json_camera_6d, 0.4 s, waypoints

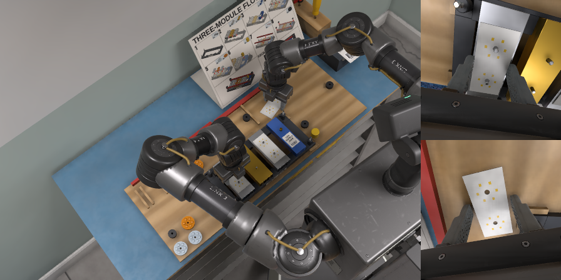R 231 -136 1686, 9 43 90, 81 49 -31, 58. L 75 117 1532, 9 43 90, 77 -60 21, 49. Base. Camera 1499, -9 -43 -90
{"right": {"position": [0.231, -0.136, 1.686], "rotation": [0.577, -0.756, 0.308, 0.812, 0.492, -0.313], "gripper": 0.058}, "left": {"position": [0.075, 0.117, 1.532], "rotation": [-0.632, -0.673, 0.384, 0.770, -0.603, 0.210], "gripper": 0.049}, "base": [0.000, 0.000, 0.000]}

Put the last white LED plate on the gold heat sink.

{"right": {"position": [0.232, -0.137, 1.687], "rotation": [0.578, -0.756, 0.308, 0.812, 0.494, -0.312], "gripper": 0.039}, "left": {"position": [0.075, 0.118, 1.533], "rotation": [-0.632, -0.673, 0.384, 0.770, -0.603, 0.210], "gripper": 0.039}, "base": [0.000, 0.000, 0.000]}
